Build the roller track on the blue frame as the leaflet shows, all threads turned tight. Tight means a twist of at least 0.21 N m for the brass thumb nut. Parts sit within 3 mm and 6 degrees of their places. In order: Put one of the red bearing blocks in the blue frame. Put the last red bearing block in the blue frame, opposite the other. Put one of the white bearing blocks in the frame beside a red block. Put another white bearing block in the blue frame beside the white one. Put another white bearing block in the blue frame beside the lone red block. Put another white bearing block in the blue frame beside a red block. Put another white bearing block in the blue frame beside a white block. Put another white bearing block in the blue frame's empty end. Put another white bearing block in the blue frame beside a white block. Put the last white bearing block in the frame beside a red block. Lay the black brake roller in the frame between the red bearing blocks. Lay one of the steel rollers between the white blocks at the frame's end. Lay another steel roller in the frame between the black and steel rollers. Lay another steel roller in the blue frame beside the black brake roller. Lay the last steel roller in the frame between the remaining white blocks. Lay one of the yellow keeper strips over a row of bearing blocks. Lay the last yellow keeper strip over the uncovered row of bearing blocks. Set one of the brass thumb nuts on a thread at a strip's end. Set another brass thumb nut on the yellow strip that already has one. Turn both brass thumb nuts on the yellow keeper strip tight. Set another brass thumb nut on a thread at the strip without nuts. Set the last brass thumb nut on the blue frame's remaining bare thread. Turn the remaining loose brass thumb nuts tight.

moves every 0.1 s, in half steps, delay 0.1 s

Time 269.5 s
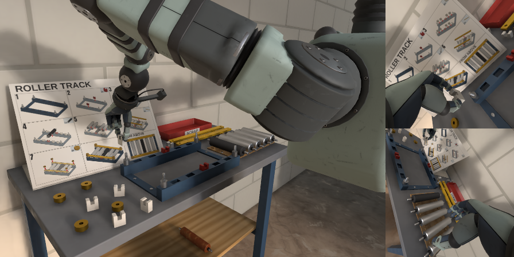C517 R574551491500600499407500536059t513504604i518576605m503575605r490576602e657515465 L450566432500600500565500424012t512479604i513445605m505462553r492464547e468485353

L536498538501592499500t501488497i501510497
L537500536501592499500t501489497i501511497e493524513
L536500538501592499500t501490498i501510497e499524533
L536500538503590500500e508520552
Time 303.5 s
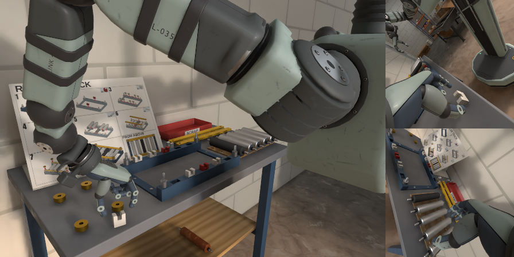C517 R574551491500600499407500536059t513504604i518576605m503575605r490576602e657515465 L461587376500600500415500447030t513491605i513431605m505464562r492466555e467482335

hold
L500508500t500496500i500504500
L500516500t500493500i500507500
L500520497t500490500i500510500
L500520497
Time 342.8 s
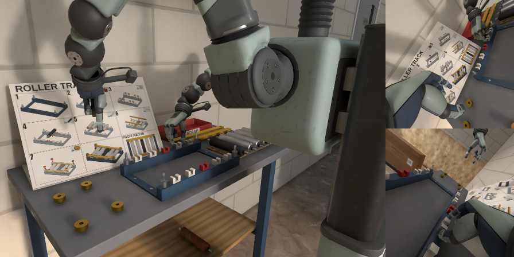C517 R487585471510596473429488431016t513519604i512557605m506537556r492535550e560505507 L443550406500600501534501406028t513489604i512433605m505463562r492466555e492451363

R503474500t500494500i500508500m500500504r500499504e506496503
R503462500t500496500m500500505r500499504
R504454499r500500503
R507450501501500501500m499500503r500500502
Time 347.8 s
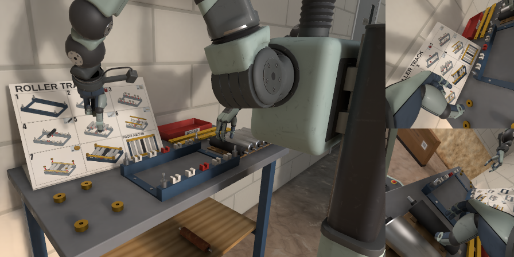C517 R533583485500600500429500429040t513513605i520565606m505566605r492534555e603491515 L443550407500600501534501406028t513489604i512433605m505463562r492466555e492451363

R503514500
R501528499500498500500
R503536497
R503532497
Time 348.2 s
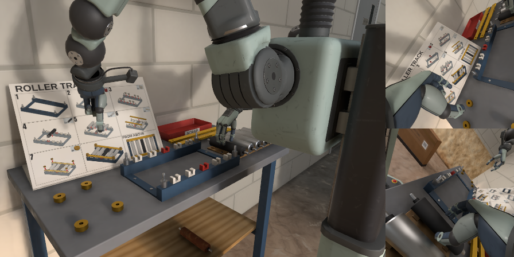C517 R533587485500600500430500429040t513513605i520565606m505566605r492534555e601493515 L444550407500600501534501406028t513489604i512433605m505463562r492466555e492451363

R501522499
hold
hold
hold
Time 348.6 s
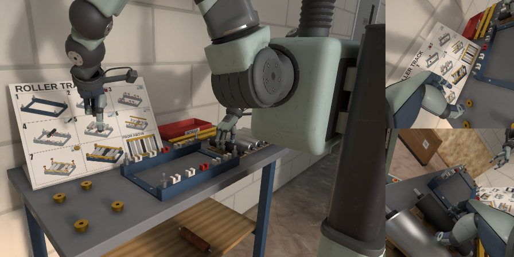C517 R533591485500600500430500429040t513513605i520565606m505566605r492534555e599496516 L444550407500600501534501406028t513489604i512433605m505463562r492466555e492451363

Rt500503500i500496500m500497500
Rt500505500i500494500m500495500
hold
Rt500499500i500496500m500495500
Rt501511498i500494499m500496499r500500499
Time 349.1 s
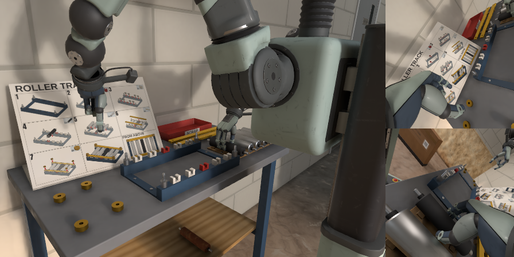C517 R533591485500600500430500429033t513516605i520561606m505562605r492534555e599496516 L444550407500600501534501406028t513489604i512433605m505463562r492466555e492451363

Rt502525493i499488496m500491496r500500498
R503500500t503534488i498484495m500487495
Rt503531489i498485495m500488495r500500498
R501492499i498483495m499486495r500500498
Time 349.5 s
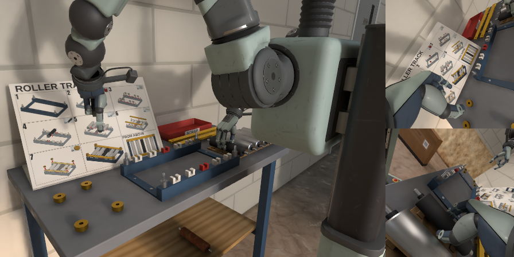C517 R533591485500600500430500429030t513518604i520560605m505560605r492534554e599496516 L443550407500600501534501406028t513489604i512433605m505463562r492466555e492451363

R501480499t503528491i499484496m499487496r500500498
R501460499t502526491i499485496m500488496r500500498
R500436500t502523493i499487497m500490497r500500498
R499428499t502519495i499489498m500492498r500500498e530470487
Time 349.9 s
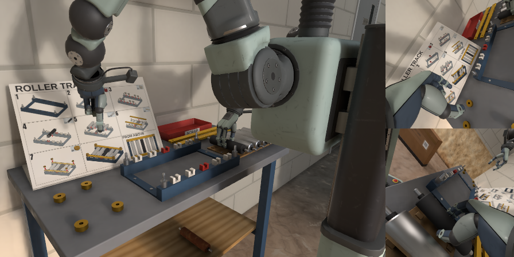C517 R533586485500600500430500429030t512518604i520560605m505560605r492534551e602491515 L443550407500600501534501406028t513489604i512433605m505463562r492466555e492451363

R500436497t502516496i499491498m499493498r500500498e525476489
R499446496t501514497i499491498m500494498r500500498e517478489
R494450492t501511498i499492499m500495499r500501498e506476489
R477454475e484474490
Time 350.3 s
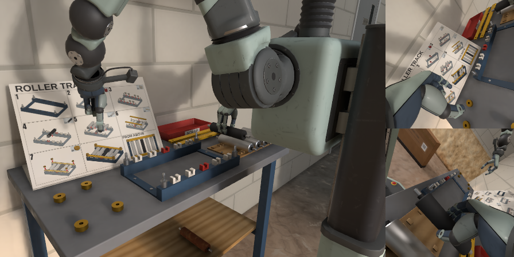C517 R532573484500600500430500429031t513517604i520560606m505561605r492534549e607486512 L444550407500600501534501406028t513489604i512433605m505463562r492466555e492451363

R453458450t501513497i499492498
R429470429m500494498r500501499
R417484416i499493498
R414494411t502515497i499492498
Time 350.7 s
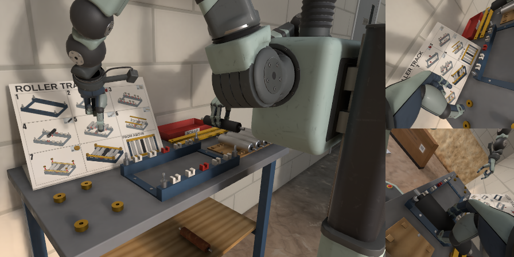C517 R524567476500600500430500429031t513517604i520560606m506561605r492535547e597482510 L444550407500600501534501406028t513489604i512433605m505463562r492466555e492451363

R414498408t502519495i498490497m499492497r499501500
R414502411t502521494i498489497m499491497
R418508415t502522494i499488497e394516459
R432520429t503523494i499487497m500490497
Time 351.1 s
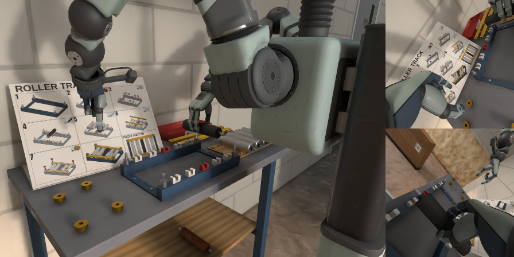C517 R503567454501600500430500429030t513517604i519560605m505560605r491536547e568481501 L443550407500600501534501406028t513489604i512433605m505463562r492466555e492451363

R456536453
R479544476
R496544493t502521494i498488497m499491497
R501538499t501519495i499489497m499492497
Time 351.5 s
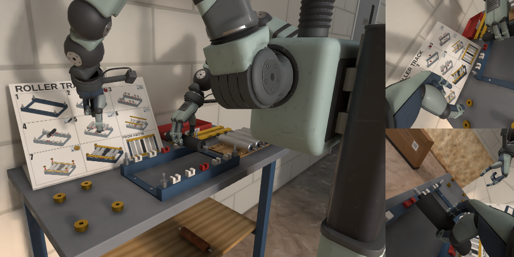C517 R494575445501600500430500429030t513517604i520560605m506560605r491536547e557487498 L443550406500600501534501406028t513489604i512433605m505463562r492466555e492451363

R503530500t501517496i499490498
R503520500m500493498
R503508500t501516496
hold
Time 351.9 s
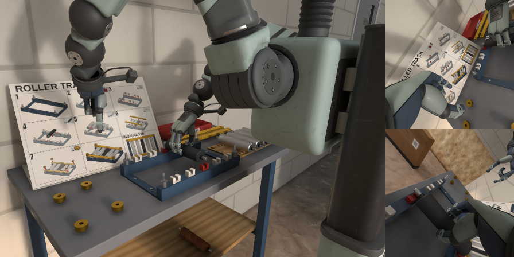C517 R494581445500600500430500429030t513517604i520560606m505560605r491536547e555490498 L443550406500600501534501406028t513489604i512433605m505463562r492466555e492451363

Rt501515497i499491498
hold
Rt501517497i499490498
Rt501517496
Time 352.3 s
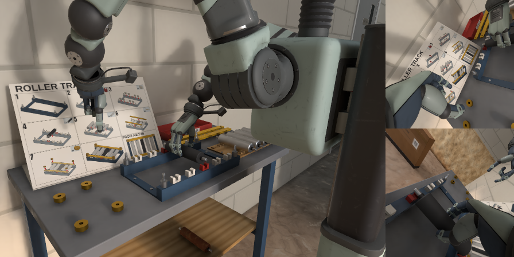C517 R494581445500600500430500429031t513517605i520560606m505560605r491536547e555490498 L443550406500600501534501406028t513489604i512433605m505463562r492466555e492451363

hold
Rt501516496i499491498
Rm500494498
R503498500t501515497
hold
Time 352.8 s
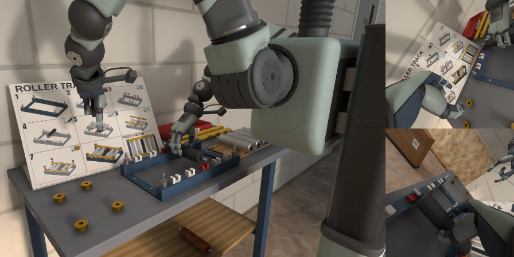C517 R494581445500600500430500429031t513517605i520560606m505560605r491536547e555490498 L443550406500600501534501406028t513489604i512433605m505463562r492466555e492451363

hold
R504498501
hold
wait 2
R500502497499502501500
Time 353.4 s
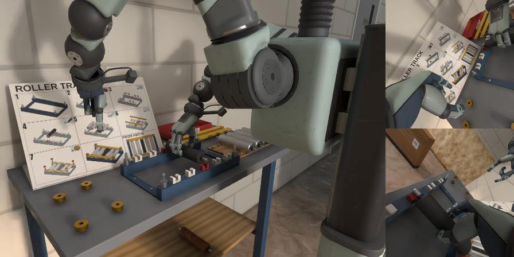C517 R494582445500600500430500429031t513517605i520560606m505560605r491536547e555490498 L443550406500600501534501406028t513489604i512433605m505463562r492466555e492451363

R499510496500504503500
R500514497
R503516497
R503514500
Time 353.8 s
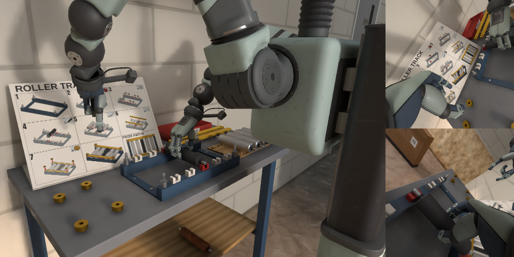C517 R493585445499600500429499430031t513517605i520560606m506560605r491536547e554493498 L443550406500600501534501406028t513489604i512433605m505463562r492466555e492451363

R503512500
R503506500
hold
Rt502516496
hold
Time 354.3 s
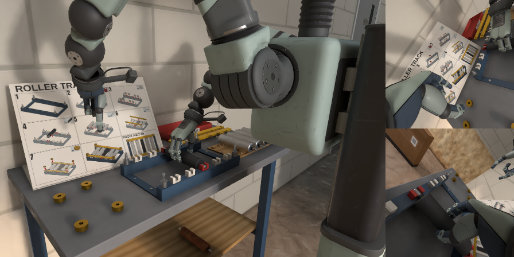C517 R493586445499600500429499430031t513517605i520560606m505560605r491536547e553494498 L443550406500600501534501406028t513489604i512433605m505463562r492466555e492451363

hold
R503502500t501508499i499496499m500497499
Rt500500501i500499500m500499500
Rt500499500i500501500m500501500
R503500500
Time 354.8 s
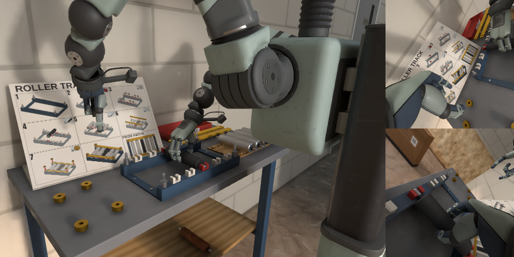C517 R493587445499600500429499430032t513515605i520560606m506560605r491536547e553494498 L443550406500600501534501406028t513489604i512433605m505463562r492466555e492451363

Rt500500499i500501500m500501500
R503494500t500499500i500501500m500502500
R503484500t500496500i500505500m500504500
R503472500t500496500i500504500
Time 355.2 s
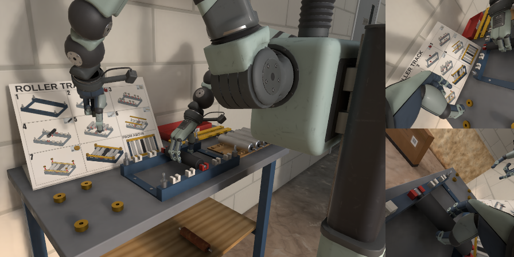C517 R493587445499600500429499430035t513515604i520561606m506562605r491536547e553494498 L443550406500600501534501406028t513489604i512433605m505463562r492466555e492451363

R503460500t500498500i500504500r500499501
R503450500r500499504
R507448504t500501500r501498506
R514450511r501498506e531474509
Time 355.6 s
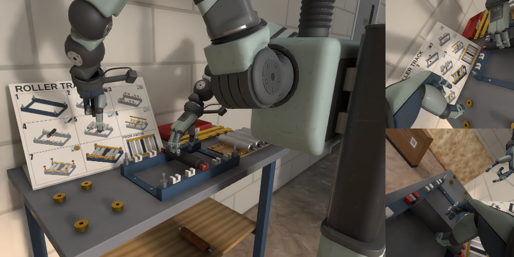C517 R493578445499600500429499430042t512512604i520566606m506565605r491535549e557487497 L443550406500600501534501406028t513489604i512433605m505463562r492466555e492451363

R537456534t500501500i500499500r500499504
R562462559r500500503
R582476579500498500500
R592490589r500500501
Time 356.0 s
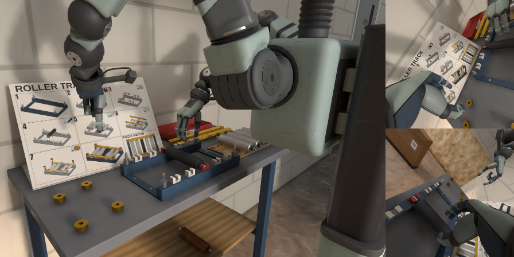C517 R502569454499600500429499430040t513513604i520566606m506565605r492534555e573481504 L443550406500600501534501406028t513489604i512433605m505463562r492466555e492451363

R593498591
R592500589e616510531
R592500589500498497500e616516523
R593502591
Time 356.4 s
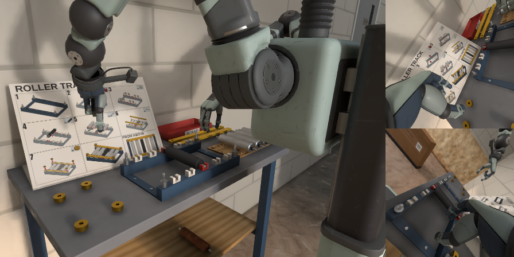C517 R519569471498600500429499429040t513513604i520565606m506565605r491534555e591482510 L443550407500600501534501406028t513489604i512433605m505463562r492466555e492451363

R588512585
R578526575
R557548554
R534562534
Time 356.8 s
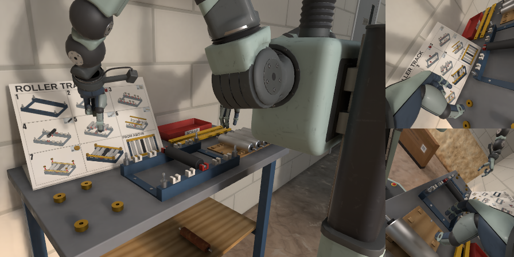C517 R537571489499600500430499429040t513513604i520565606m506565605r491534555e613487511 L444550407500600501534501406028t513489604i512433605m505463562r492466555e492451363

R516556516
R504538504
R501518499
hold
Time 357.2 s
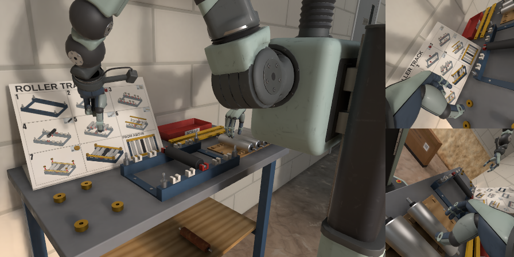C517 R542582494500600500430500429040t513513604i520565606m506565605r491534555e613492513 L443550407500600501534500406028t513489604i512433605m505463562r492466555e492451363

hold
hold
hold
hold
R501500499
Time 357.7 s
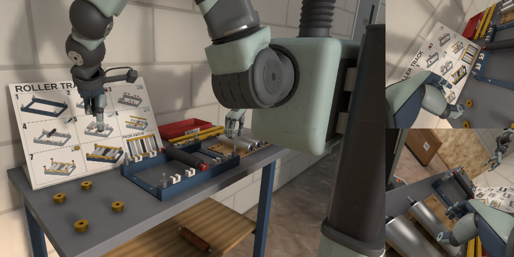C517 R542583494500600500430500429040t513513604i520565606m506565605r491534555e613492514 L444550407500600501534501406028t513489604i512433605m505463562r492466555e492451363

hold
R500500497
R500498497
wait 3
R504504501
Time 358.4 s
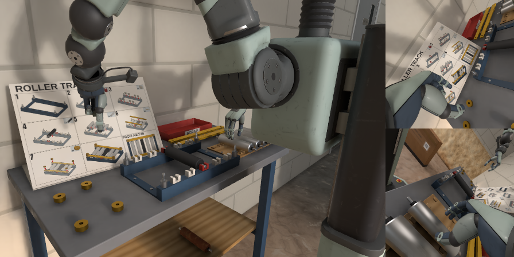C517 R542583493500600500430500429040t513513604i520565606m506565605r491534555e613492514 L444550407500600501534501406028t513489604i512433605m505463562r492466555e492451363

R507512504
R506524503
R503534500
R501530499
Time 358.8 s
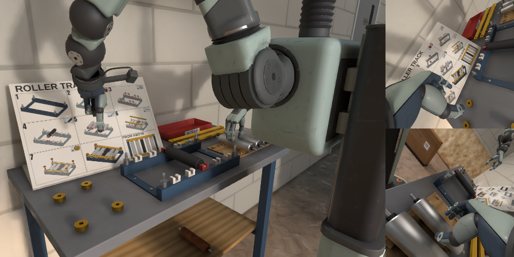C517 R542588494500600500430500429040t513513604i520565606m506565605r491534555e611494515 L444550407500600501534501406028t513489604i512433605m505463562r492466555e492451363

R501520499
R503510497
R501502499500500500500
hold
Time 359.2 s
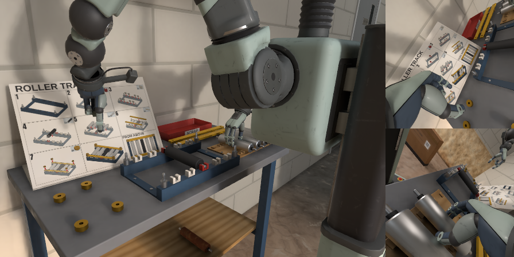C517 R542591494500600500430500429039t513513604i520565606m506565605r491534555e610496515 L443550407500600501534501406028t513489604i512433605m505463562r492466555e492451363

hold
hold
Rt500502500i500496500m500498500
Rt500505500i500494500m500495500
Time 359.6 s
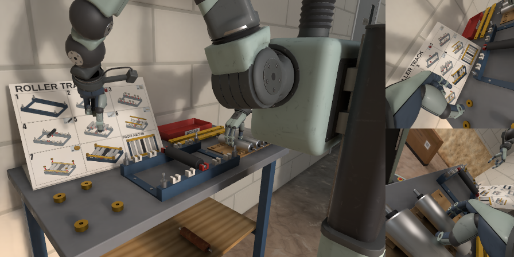C517 R542591494500600500430500429039t513513604i520565606m506565605r491534555e610496515 L444550407500600501534501406028t513489604i512433605m505463562r492466555e492451363

Ri500494500
Rt500505500m500495500
Rt501508499i499494499m500497499
Rt502521495i498488497m499491497r500500498
R501496499t503530490i498484495m499487495
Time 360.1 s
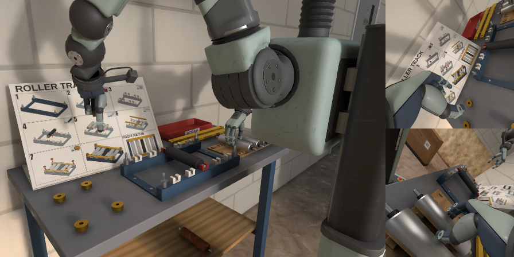C517 R542591494500600500430500429031t513517605i520560606m506561605r491534555e610496515 L444550407500600501534501406028t513489604i512433605m505463562r492466555e492451363

R501484499t502528491m499488496r500500497
R501468499i498484496m500488496
R501444499t502525492i498485496r500500498e523480489
R501430499t502522494i499487497m500490497r500500498e528476486
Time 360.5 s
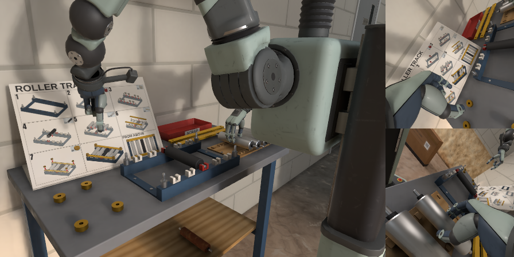C517 R542585494500600500430500429030t512518605i520560606m505560605r492534552e613493514 L443550407500600501534500406028t513489604i512433605m505463562r492466555e492451363

R500434497t502519495i499488497m499492497r500500498
R499446496t502516496i499490498m499493498r500500498
R493450490t502513497i499491498m500494498r500500498
R479450476t502512498i499492499m500495499r500501498
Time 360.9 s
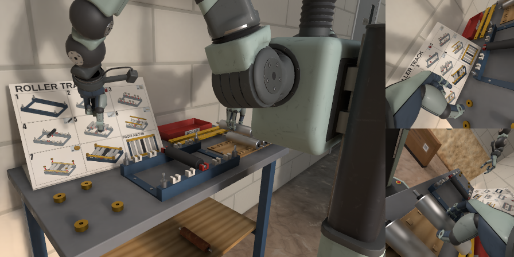C517 R542573493500600500430500429031t512517605i520560606m505560605r492534550e617488511 L444550407500600501534501406028t513489604i512433605m505463562r492466555e492451363

R455458452r500501498
R432470429t501515497i499491498m500494499
R418484415t501514497i499492498m500495499r500501499
R411494411t501513497r500501499
